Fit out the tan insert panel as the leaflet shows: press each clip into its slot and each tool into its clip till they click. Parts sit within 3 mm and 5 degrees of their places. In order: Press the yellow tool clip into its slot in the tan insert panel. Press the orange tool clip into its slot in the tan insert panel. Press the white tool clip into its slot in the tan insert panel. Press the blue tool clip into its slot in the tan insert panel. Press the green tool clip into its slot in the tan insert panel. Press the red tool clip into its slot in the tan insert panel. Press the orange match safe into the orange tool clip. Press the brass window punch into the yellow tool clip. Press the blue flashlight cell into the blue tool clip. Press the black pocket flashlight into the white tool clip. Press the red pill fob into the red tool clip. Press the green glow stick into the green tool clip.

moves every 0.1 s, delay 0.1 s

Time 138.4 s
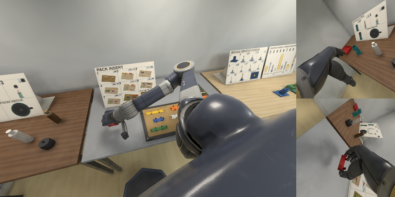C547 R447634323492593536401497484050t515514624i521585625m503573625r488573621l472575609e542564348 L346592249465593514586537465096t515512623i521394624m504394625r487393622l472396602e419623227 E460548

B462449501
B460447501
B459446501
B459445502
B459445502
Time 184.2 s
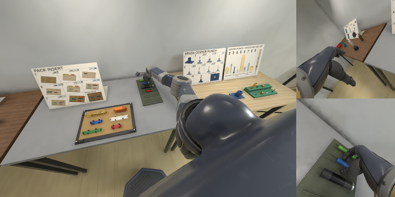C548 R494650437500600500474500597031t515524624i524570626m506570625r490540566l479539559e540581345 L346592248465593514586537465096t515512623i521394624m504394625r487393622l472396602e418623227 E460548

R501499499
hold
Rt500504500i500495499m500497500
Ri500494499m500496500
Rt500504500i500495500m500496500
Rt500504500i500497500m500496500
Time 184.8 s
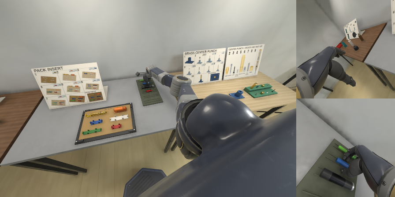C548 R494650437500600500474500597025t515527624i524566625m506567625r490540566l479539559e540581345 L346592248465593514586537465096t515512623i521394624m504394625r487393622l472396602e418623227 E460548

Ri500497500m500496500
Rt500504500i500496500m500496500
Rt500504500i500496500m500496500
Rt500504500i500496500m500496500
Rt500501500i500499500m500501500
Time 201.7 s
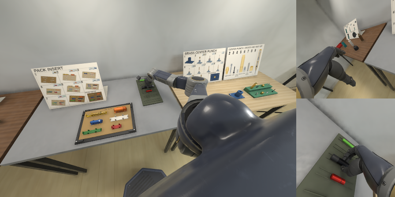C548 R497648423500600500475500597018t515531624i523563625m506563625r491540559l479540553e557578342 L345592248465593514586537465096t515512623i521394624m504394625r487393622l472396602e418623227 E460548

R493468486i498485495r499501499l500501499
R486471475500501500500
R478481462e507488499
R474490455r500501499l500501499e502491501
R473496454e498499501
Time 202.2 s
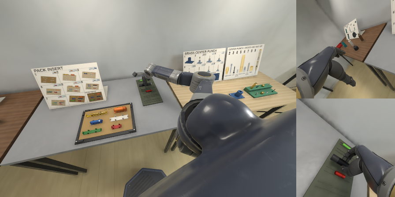C548 R491635413500600501476499597018t515531624i523563625m506563625r490541557l478541552e562572342 L345592248465593514586537465096t515512623i521394624m504394625r487393622l472396602e418623227 E460548

R473498454e495501502
R472499453e490502504
R473500453e486504505
R472500453e482504506
R473499453499501500500e478504507
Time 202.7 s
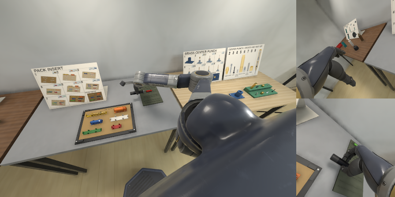C548 R476634387500600501476499597018t515531624i523563625m506563625r490542556l478542551e559572343 L345592248465593514586537465096t515512623i521394624m504394625r487393622l472396602e418623227 E460548

R473499453e474506507
R473500453e471506507
R473500454e467506506
R473500454e464506505
R473501453e460507503
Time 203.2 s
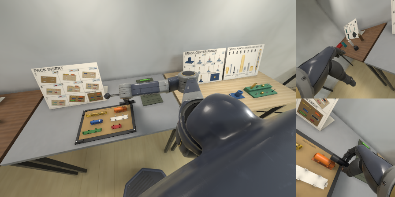C548 R460634361500600500477500597018t515531624i523563625m506563625r490542556l478542551e545575346 L346592248465593514586537465096t515512623i521394624m504394625r487393622l472396602e418623227 E460548

R476503458
R482506468
R489508480
R496508491
R500506497
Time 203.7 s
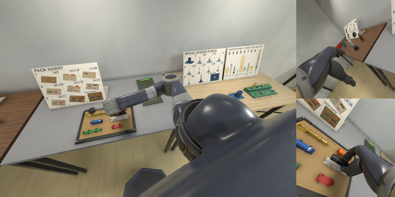C547 R449637342500600500477500597018t515531624i523563625m506563625r490542556l478542551e528580346 L346592249465593514586537465096t515512623i521394624m504394625r487393622l472396602e418623227 E460548

R501502499500500500500
hold
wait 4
R501500500
hold
hold
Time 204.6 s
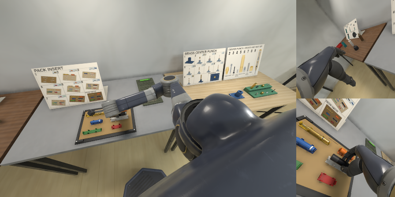C547 R449638341500600500477500597018t515531624i523563625m506563625r490542556l478542551e527581346 L346592248465593514586537465096t515512623i521394624m504394625r487393622l472396602e418623227 E460548

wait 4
R502502499
R502505500
R501505500
R501504500e498499500
R501504499
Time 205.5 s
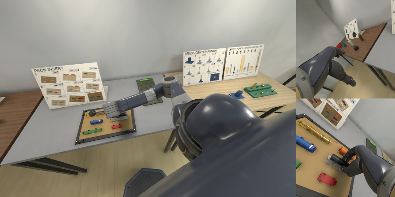C547 R449641342500600500477500597018t515531624i523563625m506563625r490542556l478542551e528582345 L346592248465593514586537465096t515512623i521394624m504394625r487393622l472396602e418623227 E460548

R501504499
R501506499
R501507500
R501507500
R501508499
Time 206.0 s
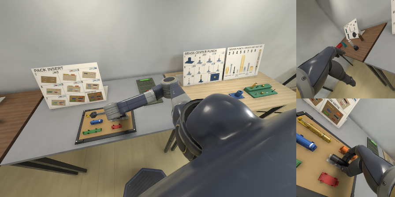C547 R449644342500600500477500597017t516531624i523563625m506563625r490542556l478542551e528583345 L346592248465593514586537465096t515512623i521394624m504394625r487393622l472396602e418623227 E460548

R502507499
R502508500
R501505500
R501505500
hold
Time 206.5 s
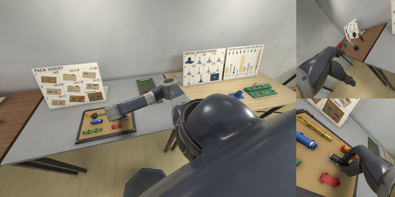C547 R449646342500600500477500597018t516530624i523563625m506563624r490542556l478542551e528584345 L345592249465593514586537465096t515512623i521394624m504394625r487393622l472396602e418623227 E460548

hold
R502500500
R502496499
hold
R502497499
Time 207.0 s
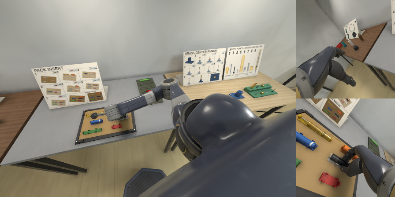C548 R449646341500600500477500597017t516531624i523563625m506563625r490542556l478542551e528584345 L346592249465593513586537465096t515512623i521394624m504394625r487393622l472396602e418623227 E460548

hold
hold
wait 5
R501499499t501516495i499492498m500492497
R501501499t500499500i500499500m500499500
Rt500499500i500502500m500501500e498497501
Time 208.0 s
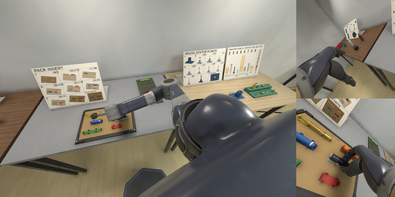C547 R449646341500600500477500597018t516530624i523563625m506563625r490542556l478542551e528584345 L346592248465593514586537465096t515512623i521394624m504394625r487393622l472396602e418623227 E460548

Rt500498500i500503500m500503500
R501501499t500497500i500504500m500504500
Rt500492500i500507500m500507500r500499502l500499501
Rt499493500m500506500r500497503l501498505
R501498500t499496500i500503500r500499506l500499503
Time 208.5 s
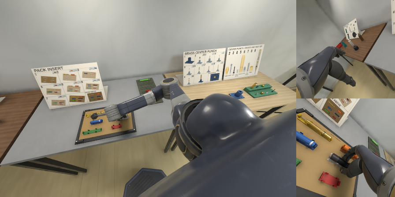C547 R449646341500600500477500597032t516524624i523570625m506570625r490541557l478542552e528584345 L346592249465593514586537465096t515512623i521394624m504394625r487393622l472396602e418623227 E460548

R501492500m500501500l501498505
R501483500r500500503l500499504
R507477507r500500502
R513474516r500500502l500500502
R521480525500499500500r500500502e528484504
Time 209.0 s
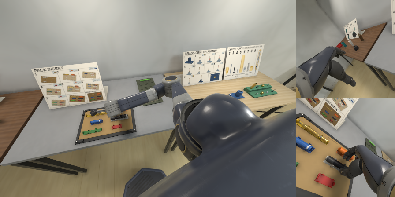C547 R451639344500600500477500597036t515521624i523572625m506572625r490540563l478539558e530581346 L346592249465593514586537465096t515512623i521394624m504394625r487393622l472396602e418623227 E460548

R527488533r500500502l501500501e537484502
R530495537r500500502e540489498
R531498538500499500500e538494494
R531499538e535493493
R530499538e532493492
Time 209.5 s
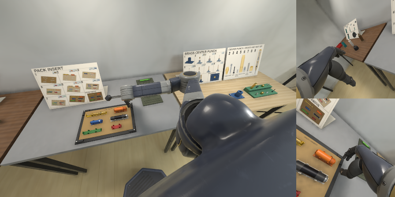C547 R466634363500600500475500597036t515521624i523572625m506572625r490540566l479539559e549575346 L345592248465593514586537465096t515512623i521394624m504394625r487393622l472396602e418623227 E460548

R530499538e528495491
R529499538501499500500e525495491
R529499537e520495492
R530499537500499500500e518495492
R530499538500499501500e514497493
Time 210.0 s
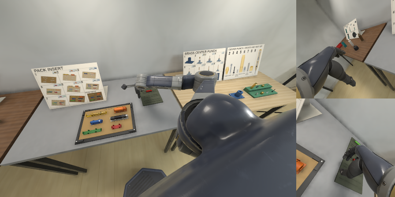C547 R482634385501600500474500597036t515521624i523572625m506572625r490540566l479539559e564571341 L345592249465593514586537465096t515512623i521394624m504394625r487393622l472396602e418623227 E460548

R530499538e512497494
R529501537e508497496
R529503536500499500500
R524506529
R517509520
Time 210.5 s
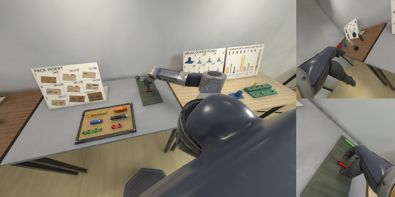C548 R498635407500600499472501596036t515521624i523572625m506572625r490540566l479539559e570569338 L345592249465593514586537465096t515512623i521394624m504394625r487393622l472396602e418623227 E460548

R509509510501500500500
R503507503
hold
hold
hold
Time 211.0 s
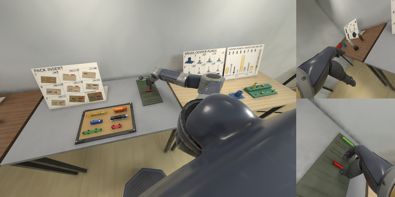C548 R501639411500600500472500596036t515521624i523572625m506572625r490540566l479539559e570572337 L345592248465593514586537465096t515512623i521394624m504394625r487393622l472396602e418623227 E460548

hold
hold
hold
R499499498
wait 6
R500509498500501500500t500503500i500499500m500499500e497503501
R499519498500503500500t501511498i500495499m500495499r500500498l500500499e495507501
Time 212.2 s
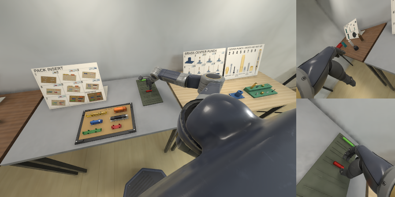C548 R501639411500600500472500596036t515521624i523572625m506572625r490540566l479539559e570572337 L345592248465593514586537465096t515512623i521394624m504394625r487393622l472396602e418623227 E460548

R499520499t500504500i500499500m500499500r499500500l500499500
R500517499t501511498i500495499m500495499r500500498l500500499
R500512498t499496501i500501501m500500501r500500501l500500501
R500506499
hold
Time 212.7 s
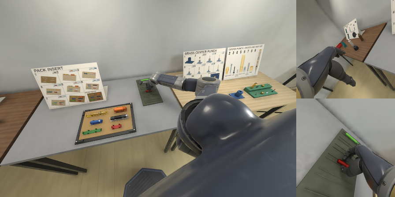C548 R501649410500600500475500597022t516531623i523567625m506567625r490540565l479539559e568577337 L345592248465593514586537465096t515512623i521394624m504394625r487393622l472396602e418623227 E460548

Rm500501500
Rt500499500
hold
Rt500505500i500495500m500495500
Ri500494500
Rt500505500i500494500m500495500
Rt500504500i500494500m500495500
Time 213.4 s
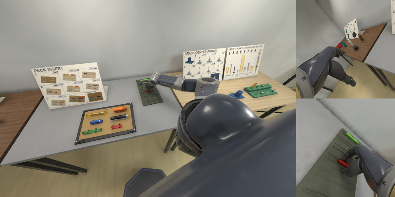C548 R501650410500600500475500597023t515528624i523566626m506566625r490540566l479539560e568577337 L345592248465593514586537465096t515512623i521394624m504394625r487393622l472396602e418623227 E460548

Rt500504500i500494500m500495500
Rt500504500i500494500m500495500
Rt500499500i500498500
Rt501509497i499494498m500496498r500500499l500500499
Rt502519494i498490496m499492496r500500497l501500497
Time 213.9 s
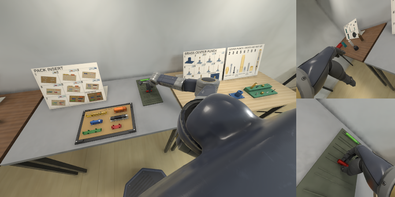C548 R501650411500600500475500597015t515531625i524560626m506560626r490540566l479539560e568577337 L345592248465593514586537465096t515512623i521394624m504394625r487393622l472396602e418623227 E460548

Rt503527490i498487495m499489494
Rt503525490r500500497l501501497
Rt503525490i498486494m500488494r500500497l501500497
Rl500500498
Rr500500497l500500498
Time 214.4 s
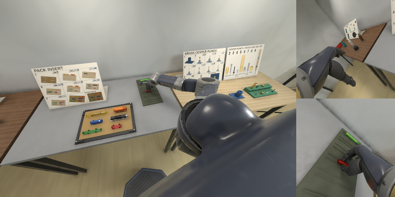C548 R501650411500600500475500597011t515533624i524559626m506560625r490540562l479540556e568577337 L345592248465593514586537465096t515512623i521394624m504394625r487393622l472396602e418623227 E460548

hold
R500498498r500501497l500501498
R500490498
R499481497
R496472492t504524490m498487494r500501499l500501498e504486501
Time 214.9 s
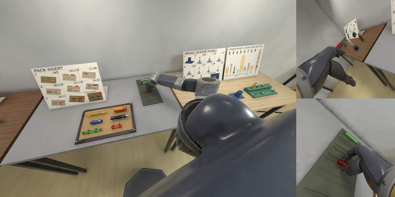C548 R501648410500600500475500597011t514533624i525558625m507560625r490541558l479540553e568577337 L345592248465593513586537465096t515512623i521394624m504394625r487393622l472396602e418623227 E460548

R491468484500501500500e505482501
R483473473e502485502
R477483463500501500500r499501499e499493502
R474491457e495499503
R473497456e490503505
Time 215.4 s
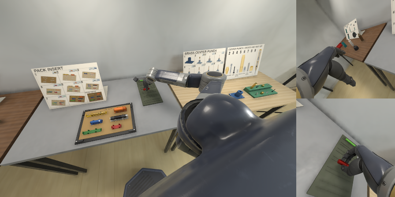C547 R494635399500600500476500597011t515533624i525558625m506560625r490542557l478541551e570570338 L345592248465593514586537465096t515512623i521394624m504394625r487393622l472396602e418623227 E460548

R473500456500501500500e486504507
R472500455e484505508
R473500455e479507509
R473500456499501500500e475507510
R473500456e471508510
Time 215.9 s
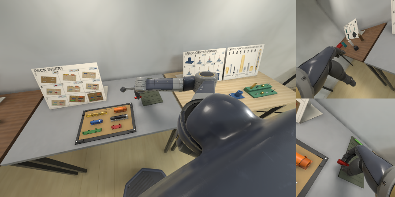C547 R479634375500600501477499597011t515533624i525558625m506560625r490542556l478541551e564572341 L345592249465593514586537465096t515512623i521394624m504394625r487393622l472396602e418623227 E460548

R473499456e467507510
R473499456500501499500e463508510
R473500456e458510508
R473500456e456510505
R473500456499501500500e454510502
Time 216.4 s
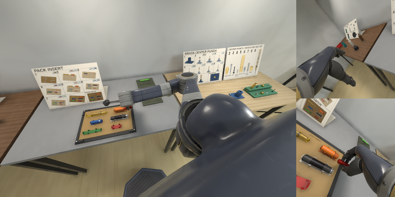C547 R463634350500600501479499598011t515533624i525558625m506559625r490542556l478541551e545577346 L345592249465593514586537465096t515512623i521394624m504394625r487393622l472396602e418623227 E460548

R473502456e452511498
R475505458e453513494
R480509467e463512492
R487513478500501500500e474510492
R495511489
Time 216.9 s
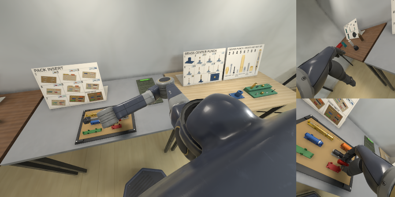C547 R449637328500600500480500598011t515533624i525558625m506559625r490542556l478541551e520583344 L346592249465593514586537465096t515512623i521394624m504394625r487393622l472396602e418623227 E460548

R499508496
R501504499
hold
hold
hold
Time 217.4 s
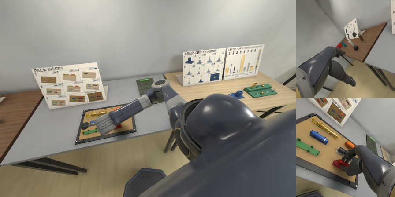C547 R448641325500600500481500598011t515533624i525558625m506559625r490542556l478541551e517585343 L346592249465593514586537465096t515512623i521394624m504394625r487393622l472396602e418623227 E460548

Rt505525490i496486494r500501499
hold
hold
R501500500
hold
hold
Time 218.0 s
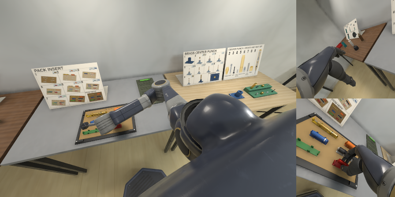C547 R448641325500600500481500598011t516533624i523559625m505558625r490543556l478542551e517585343 L346592249465593514586537465096t515512623i521394624m504394625r487393622l472396602e418623227 E460548

R501499500
hold
Rt502525490i498485495m500489495
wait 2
R501501499500498500500
R501503499500496500500
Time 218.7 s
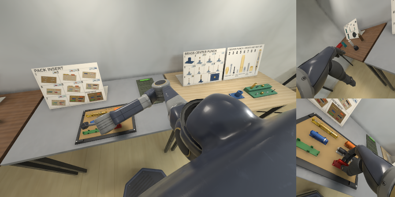C547 R448641325500600500481500598011t516533624i522559626m506559625r490543556l478542551e517585343 L346592249465593514586537465096t515512623i521394624m504394625r487393622l472396602e418623227 E460548

R501505500
R502506500500498500500
R501506499
R500505499
R501506499
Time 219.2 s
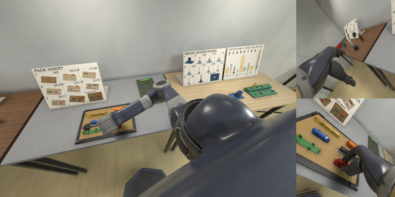C547 R448644325500600500477500597011t516533624i522559626m506559625r490543556l478542551e519586343 L346592249465593514586537465096t515512623i521394624m504394625r487393622l472396602e418623227 E460548

R501506500
R501506500t501525490
R502506500
R502506500
R502505499
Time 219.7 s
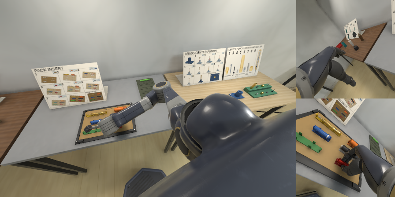C547 R448647325500600500476500597011t515533624i522559626m506559625r490543556l478542551e519588342 L346592249465593514586537465096t515512623i521394624m504394625r487393622l472396602e418623227 E460548

R502504499
R502505499
R502505499
hold
hold
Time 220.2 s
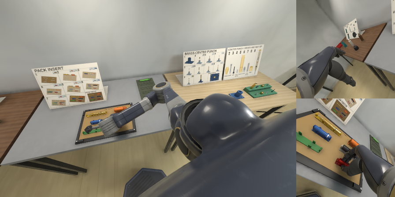C547 R447648326500600500477500597011t515533624i522559626m506559625r490543556l478542551e519588342 L345592249465593514586537465096t515512623i521394624m504394625r487393622l472396602e418623227 E460548

R502500499e498497501
R501497499
R501497499500500500500
hold
hold
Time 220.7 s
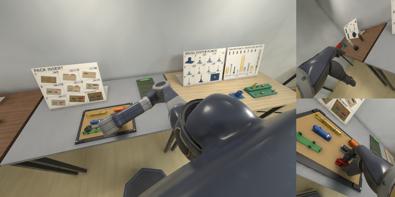C548 R448647325500600500477500597011t515533624i522559626m506559625r490543556l478542551e519587342 L346592249465593514586537465096t515512623i521394624m504394625r487393622l472396602e418623227 E460548

hold
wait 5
R501500499t500513496i500492497m500494497
R501501500t501500500i500499500m500499500
R501501499t500499500i500502500m500502500
R501501499t500498500i499503500m500503500
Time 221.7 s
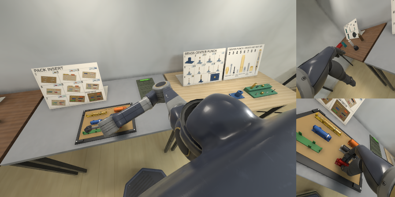C547 R448647325500600500477500597013t515532624i523559626m506559625r490543556l478542551e519587342 L346592248465593514586537465096t515512623i521394624m504394625r487393622l472396602e418623227 E460548

Rt500497500i499504500m500504500
Rt500493500i500509500m500508500r500499502l500499501
Rt500495500i501507500r500497503l501497503
R501497500i501504499m500504500r500498506l501498505
R501489500r500499504
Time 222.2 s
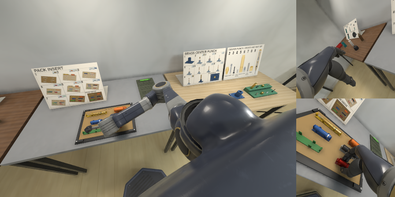C547 R448648325500600500477500597028t515526624i523568626m506568625r490541557l478540552e519588342 L346592249465593514586537465096t515512623i521394624m504394625r487393622l472396602e418623227 E460548

R502481502
R505474511r500500502l500501503e508485507
R509472522r500500502e517481509
R514479535r500500502l500500503e530483509
R518488545r500500502e537486506
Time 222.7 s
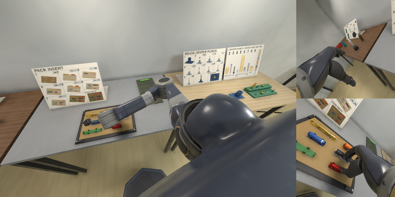C547 R450637331500600500477500597029t515525624i523569625m506569625r490540563l478540558e523582345 L346592249465593514586537465096t515512623i521394624m504394625r487393622l472396602e418623227 E460548

R519495548r500500502e539490503
R519499549r500500502e535492500
R518500549500499500500e532491499
R518499549e528491498
R519499549e524493497
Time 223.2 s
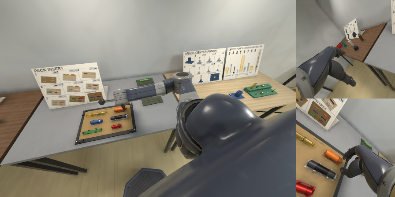C547 R459634357500600499476501597029t515525624i523569625m506569625r490540566l478539559e543576347 L346592248465593514586537465096t515512623i521394624m504394625r487393622l472396602e418623227 E460548

R519499549501500501500e520496496
R518499548e515495497
R518499548
R518499549
R518499549501499500500e504498499
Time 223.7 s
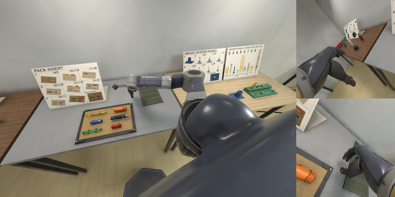C547 R469634385500600500476500597029t515525624i523569625m506569625r490540566l478539559e553572345 L345592248465593514586537465096t515512623i521394624m504394625r487393622l472396602e418623227 E460548

R519499548e499497501
R519498548e495498502
R518499548e490500503
R517499546e486501504
R513499537e486502503
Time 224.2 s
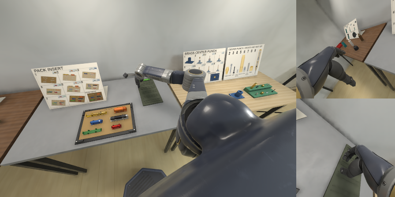C548 R479634413500600500475500597029t515525624i523569625m506569625r490540566l478539559e552572345 L346592248465593514586537465096t515512623i521394624m504394625r487393622l472396602e418623227 E460548

R510499527e486503503
R506499516e490501502
R504499508
hold
hold
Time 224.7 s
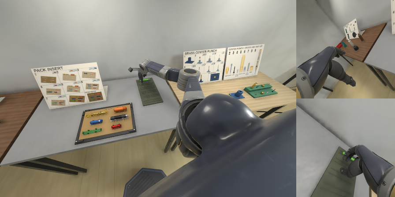C548 R484634427500600500475500597029t515525624i523569625m506569625r490540566l478539559e547572346 L346592248465593514586537465096t515512623i521394624m504394625r487393622l472396602e418623227 E460548

hold
hold
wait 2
R499499498
hold
hold
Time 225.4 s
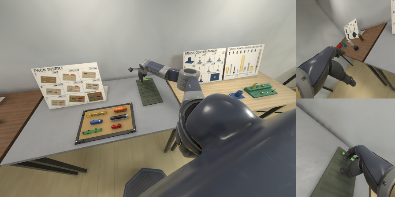C548 R484634427500600500475500597029t515525624i523569625m506569625r490540566l478539559e547572346 L346592248465593514586537465096t515512623i521394624m504394625r487393622l472396602e418622227 E460548

hold
B503496500
B511485500
B520473499
B526465499
